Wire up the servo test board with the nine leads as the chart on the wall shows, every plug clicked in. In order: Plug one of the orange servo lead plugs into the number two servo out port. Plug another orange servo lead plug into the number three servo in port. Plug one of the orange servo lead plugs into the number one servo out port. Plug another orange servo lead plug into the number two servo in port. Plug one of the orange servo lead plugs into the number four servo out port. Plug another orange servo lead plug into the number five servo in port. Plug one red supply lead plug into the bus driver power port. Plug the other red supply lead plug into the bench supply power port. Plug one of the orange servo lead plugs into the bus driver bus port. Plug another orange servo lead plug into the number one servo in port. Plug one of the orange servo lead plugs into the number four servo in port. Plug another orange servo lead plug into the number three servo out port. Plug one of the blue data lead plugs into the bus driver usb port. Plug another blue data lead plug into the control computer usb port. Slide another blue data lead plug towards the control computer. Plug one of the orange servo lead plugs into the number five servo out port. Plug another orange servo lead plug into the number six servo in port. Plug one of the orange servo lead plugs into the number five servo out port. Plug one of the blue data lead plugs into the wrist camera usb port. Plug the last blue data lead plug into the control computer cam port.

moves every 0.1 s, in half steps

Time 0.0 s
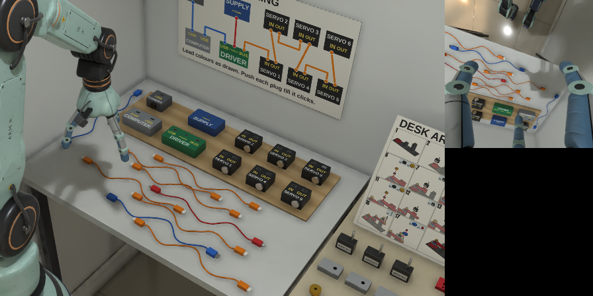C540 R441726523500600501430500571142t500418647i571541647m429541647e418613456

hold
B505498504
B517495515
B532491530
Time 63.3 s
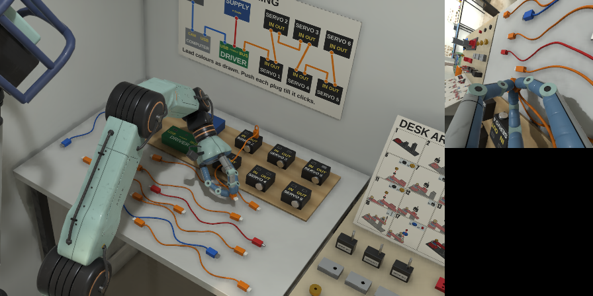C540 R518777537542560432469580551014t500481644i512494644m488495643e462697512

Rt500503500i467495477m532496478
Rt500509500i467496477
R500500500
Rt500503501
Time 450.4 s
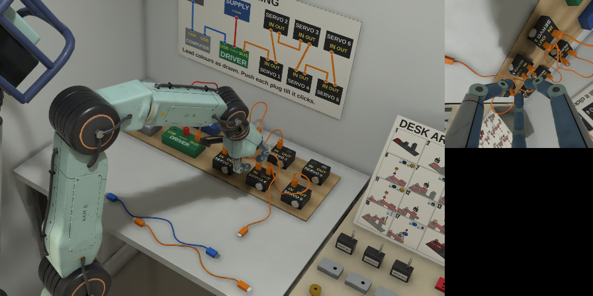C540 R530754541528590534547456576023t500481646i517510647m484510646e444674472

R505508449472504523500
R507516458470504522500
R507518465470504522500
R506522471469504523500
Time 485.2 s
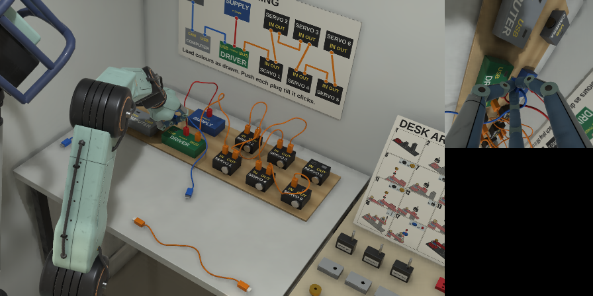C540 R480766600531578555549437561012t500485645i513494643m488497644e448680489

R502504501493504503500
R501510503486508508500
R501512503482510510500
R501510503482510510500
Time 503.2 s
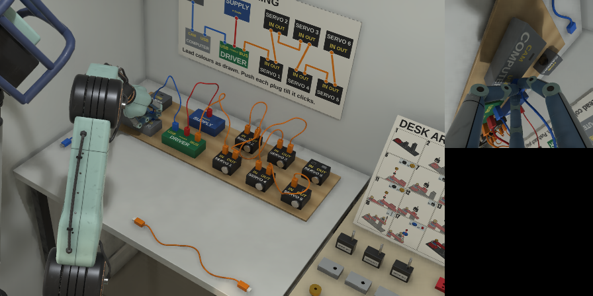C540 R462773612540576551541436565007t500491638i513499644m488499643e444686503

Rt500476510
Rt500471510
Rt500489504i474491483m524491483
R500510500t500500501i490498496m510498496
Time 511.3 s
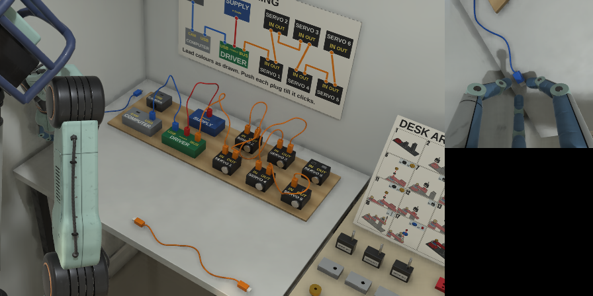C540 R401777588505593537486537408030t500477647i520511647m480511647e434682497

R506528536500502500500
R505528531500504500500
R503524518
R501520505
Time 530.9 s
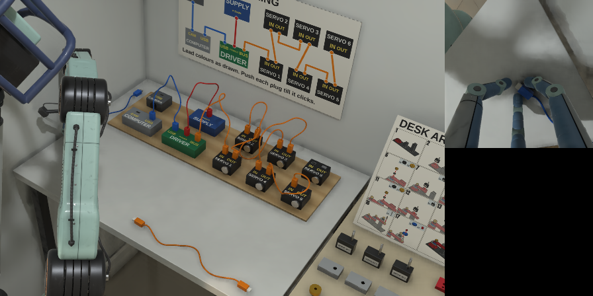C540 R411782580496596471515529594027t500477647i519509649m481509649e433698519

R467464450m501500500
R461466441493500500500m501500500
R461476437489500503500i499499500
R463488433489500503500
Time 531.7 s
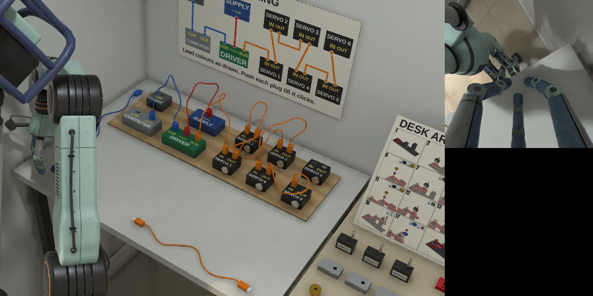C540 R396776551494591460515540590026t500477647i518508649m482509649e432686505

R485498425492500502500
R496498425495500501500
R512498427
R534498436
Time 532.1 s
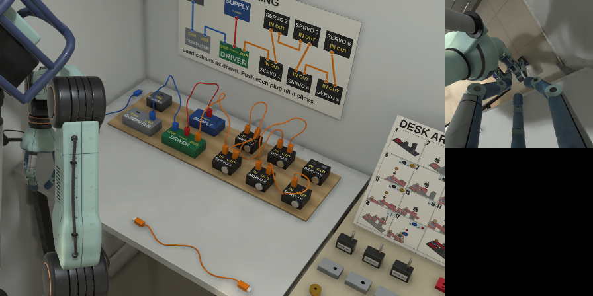C540 R396776535494590457514543589026t500477647i518508649m481509649e435681495

R556498450
R569498465499492502500
R573500477498484499500
R576500483501480498500
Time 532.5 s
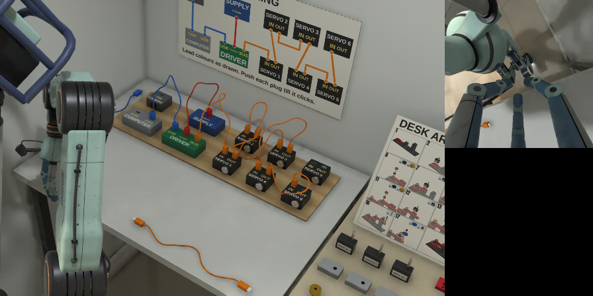C540 R411776528496590457508543590026t500477647i518508649m481509649e441678486

R577498489503476499500
R578498491505474499500
R578500496505474499500
R579500497505474499500
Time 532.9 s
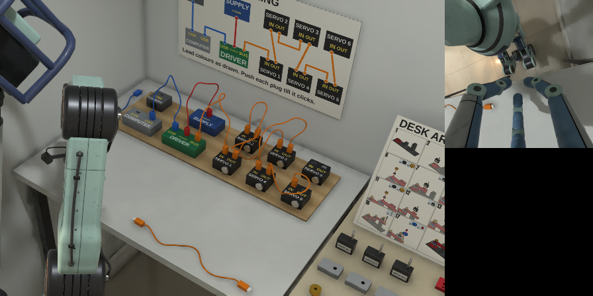C540 R428776526503592460491540591026t500477647i518508649m481509649e445676479

R579498497507474500500
R579498497507474500500
R580498500507474500500
R581500502507474500500
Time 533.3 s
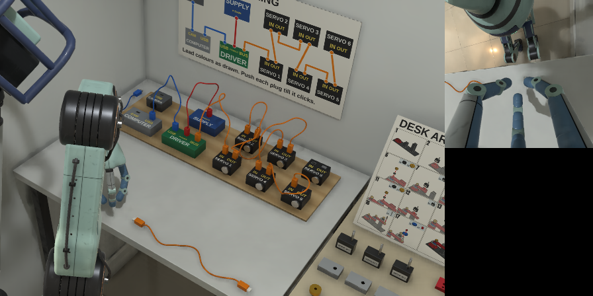C540 R445775525509594467473535590026t500477647i518508649m481509649e446674472

R581500502507474500500
R578502503506474501500
R577506505506476501500
R579518506504478500500
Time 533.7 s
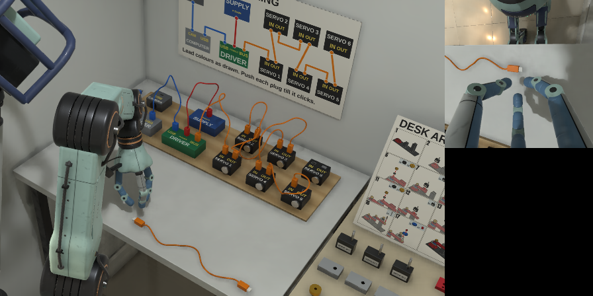C540 R462777526513595473457530585026t500477647i518508649m481509649e445674468

R579530506504480500500
R569532507503486499500
R555526506
R542520504
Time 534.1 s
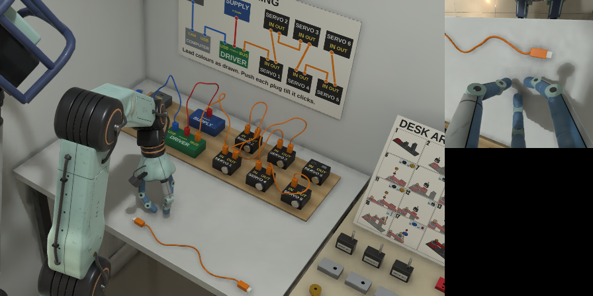C540 R476783526514596475450529582026t500477647i518508649m481509649e446674473

R530516504
R517508503
R506504501i499500500m501500500
Ri497499500m503499500
Ri495498500m505498500
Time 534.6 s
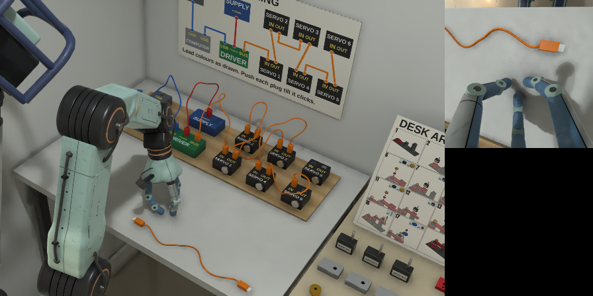C540 R479784527515596475450529582025t500477647i517507649m482508648e447675475

R501498498i496499500m504498500
R509474489495498497500i501501500m499500500
R520450475488496493500t500499500i508505499m494504499
R537446455484492488500t500502500i506505499m495504499
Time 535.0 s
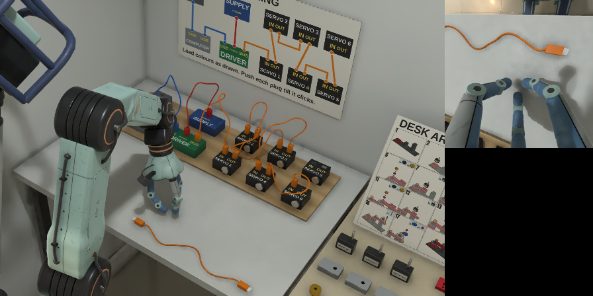C540 R481779524518594472450533580023t500477647i516507649m483507648e446674472

R549454439481490486500i503504499m498503499
R556464427477490484500i500502499
R559474423477490484500i499500499
R561482423477490484500i499500499
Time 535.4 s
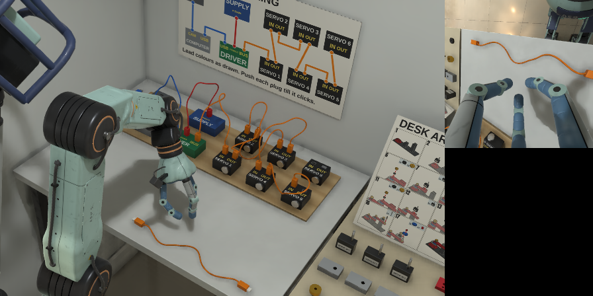C540 R493770509530587460449549570026t500479647i519510647m481510647e443673466

R562488421477490484500m501500500
R561496420478490482500
R562502418479490480500
R561510420479490480500
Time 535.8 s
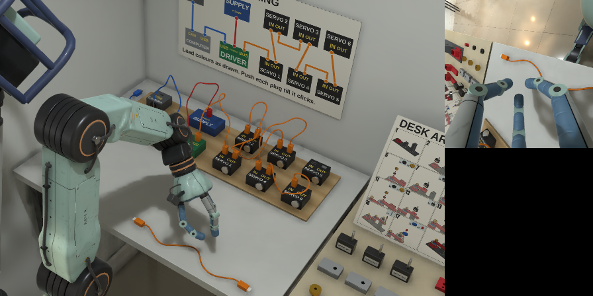C540 R506769491543576450451565558025t500479647i518510647m482510647e440672463

R559520423478490482500
R552534434480490483500
R541542448486492484500
R527540467492494490500
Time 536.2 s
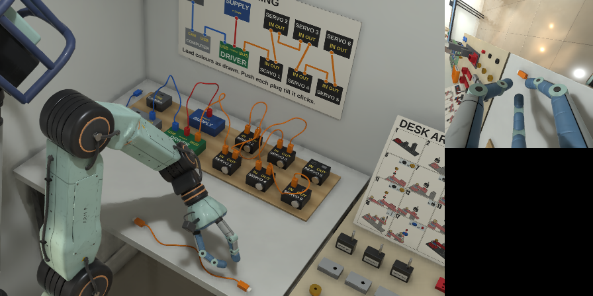C540 R518775477554563444456578545025t500479647i518510647m482510647e442673468

R513532482
R504518493
R501506498
R500502500
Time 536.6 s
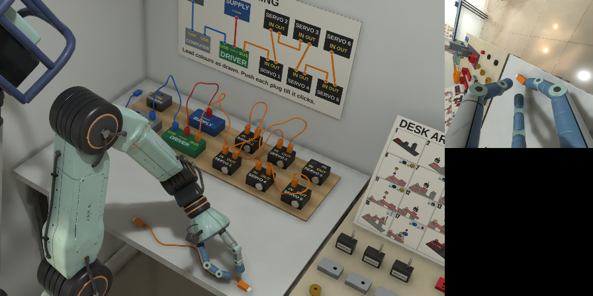C540 R519779474556561444457579543025t500479647i518510647m482510647e445674471

hold
R504502498
R514512485498502499500
R524522472498504499500
R521524478500504500500
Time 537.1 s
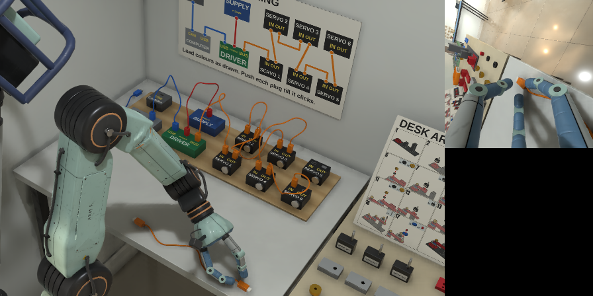C540 R522781471555560442458580543025t500479647i518510647m482510647e447675474

R509520489
R501514498
R500508500
R500506500
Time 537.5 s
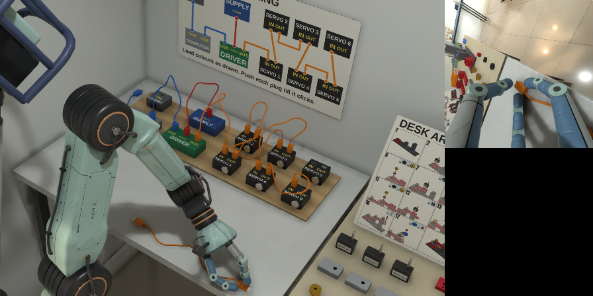C540 R523784470555560442459580544024t500479647i518509646m483508647e450676476

hold
Ri499503501m499504500
hold
Rt500505500i495501501m504501501
Ri495500501
R500504500t500506500i495499500m504500501
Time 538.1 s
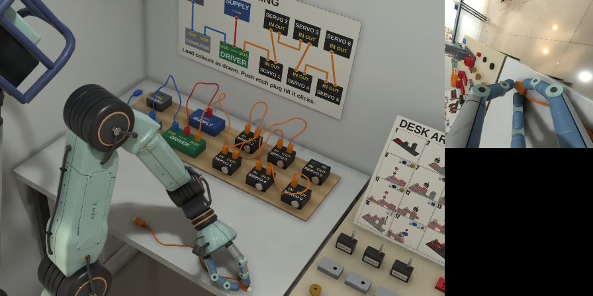C540 R523784470555560442459580544017t500484647i514507647m485506647e450676476

R500506500t500505500i494499500m505499500
R501508498t500505500i498501500m501502500
R501508498t500505500i499502500
R501510498t500505500
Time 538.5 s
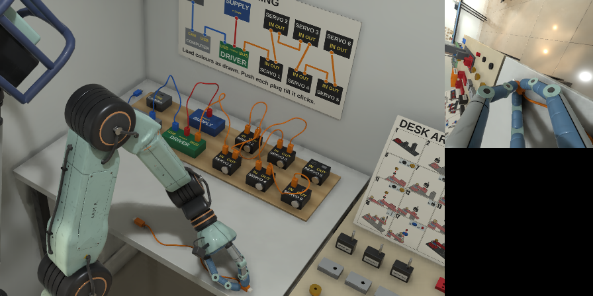C540 R523785470555560442459580544010t500489647i513503646m486503646e450676477

R501512498t500505499
R501512498t500506497i492500497m508501498
R501514498t500517490i479494488m521494489
R501516498t500526482i469488477m531489478
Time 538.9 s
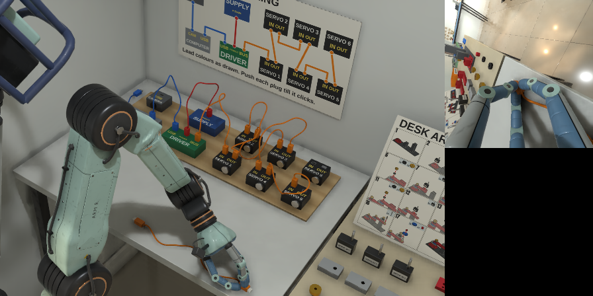C540 R523786470555560442459580544007t500490647i512501645m487501645e451676477

Rt500528480i467487473m533487474
Ri468487474
Rm532488475
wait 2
Rt500494499
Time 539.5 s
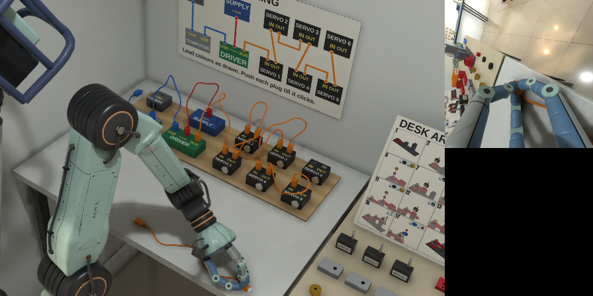C540 R523786470556559442459581543006t500490646i511500644m487500644e451676478

Rt500489499
R501512498t500490498i468489475
Rt500492498i468494477m532495477
Rt500499500i469497478m532498479
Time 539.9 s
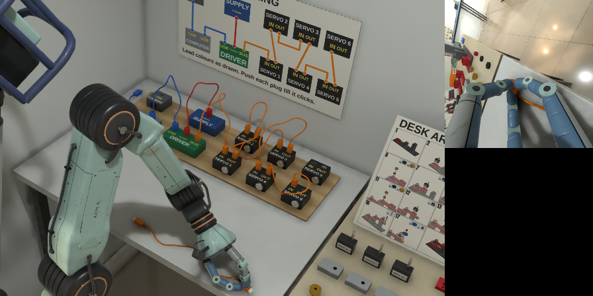C540 R523787470555560442459580544017t500479644i511493642m487493642e452677478

Rt500507501
Rt500508501
Rt500505501
hold
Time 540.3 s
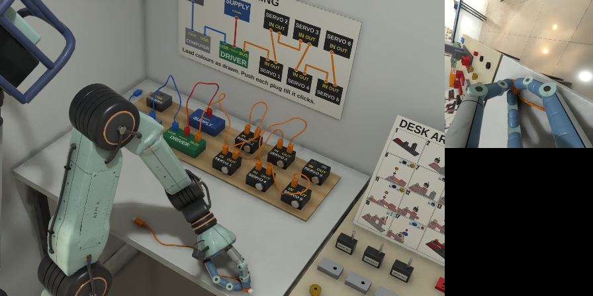C540 R523787470555560442459580544015t500480647i510494642m487493643e452677478

hold
hold
R500492500
R500480500
R500472500
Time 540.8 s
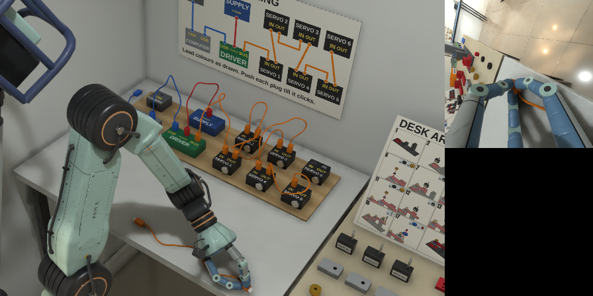C540 R523785470555560442458580544014t500481647i511494643m487494643e450676477

R500468500
R500466500
R502464501
R500476500
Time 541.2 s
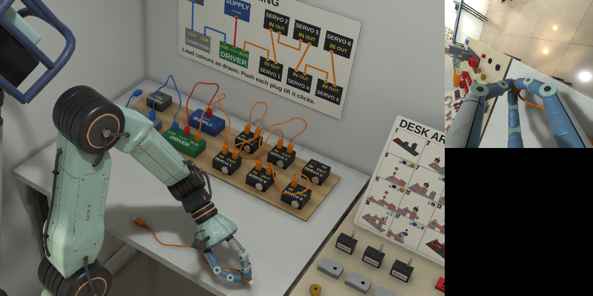C540 R523778470555561442458580544014t500481647i511494643m487494643e445674472

hold
hold
hold
R504472505507510507500
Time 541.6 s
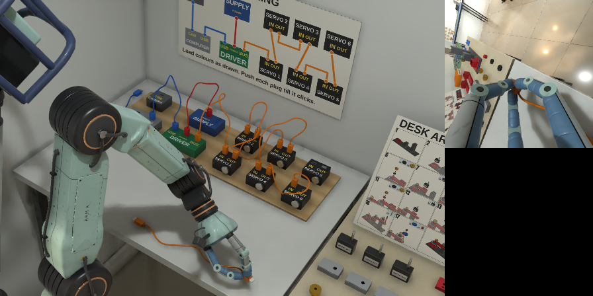C540 R523777470554561442458579545014t500481647i511494643m487494643e444674471

R510442511515520514500
R516432519520524517500
R523438528523524516500
R528442536523526516500
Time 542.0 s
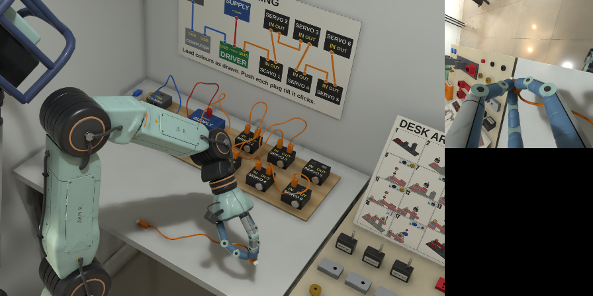C540 R527763475536576445459565564014t500482647i511494643m487494643e440673469

R528448538521526515500
R531454545522526514500
R535458547523524512500
R536462548524524510500
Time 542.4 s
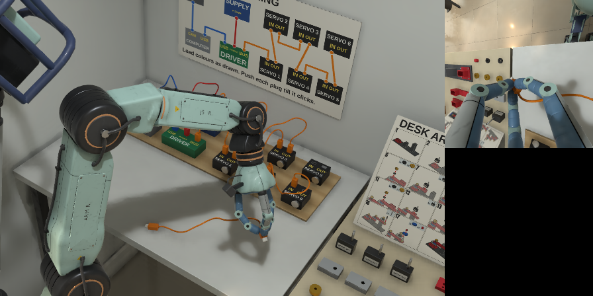C540 R533753485518587455467549581014t500482647i511494643m487494643e447675474

R535468550524524510500
R536470552524526510500
R538472553525526508500
R538478553526524507500
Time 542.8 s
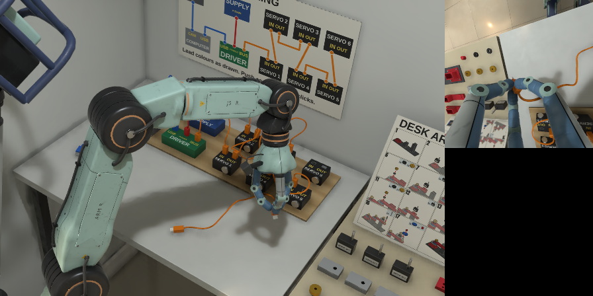C540 R540747497504595470481530593014t500482647i511494643m487494643e459679479

R538482553526524507500
R539484555527524505500
R539486555527524502500
R538490556527526502500
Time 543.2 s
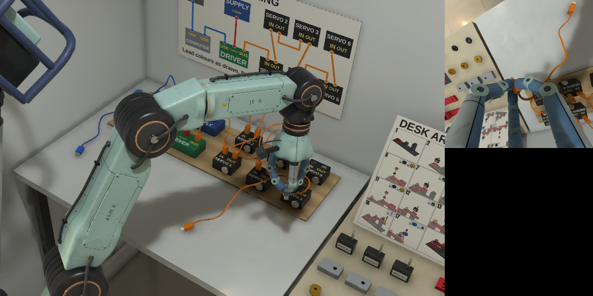C540 R549743509497599489498511599014t500482647i511494643m487494643e470684482

R537494558527526502500
R538498556528524501500
R538500556529524499500
R537504558528524496500
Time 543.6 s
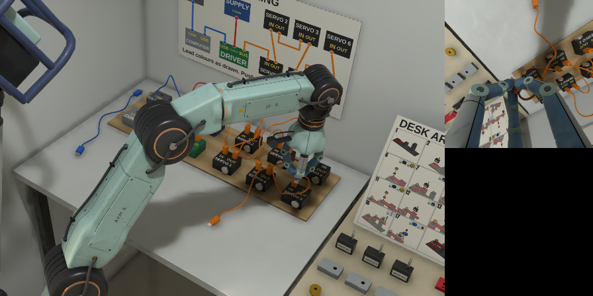C540 R557742522497599510516491598014t500482647i511494643m487494643e479689484

R537508558528524496500
R536514557528524496500
R535520554527526493500
R533526553529526492500
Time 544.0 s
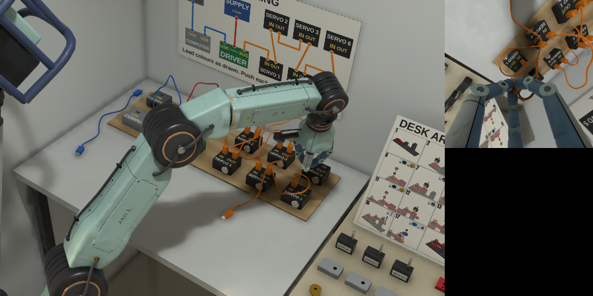C540 R565746535504595530533471590014t500482647i511494643m487494643e483692485

R533534550529524492500
R529544544527524491500
R523552540525524490500
R515558530523524489500
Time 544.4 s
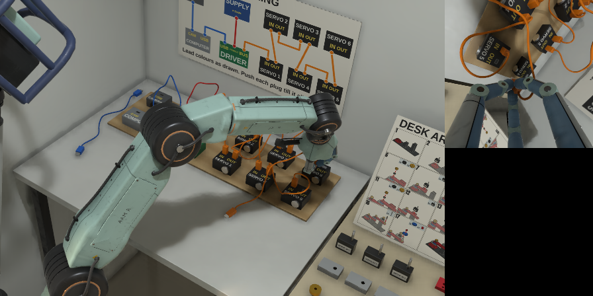C540 R572755545516587546545452575014t500482647i511494643m487494643e482691485

R509560520522520487500
R505550508512512491500
R500538500505506496500
R496528495
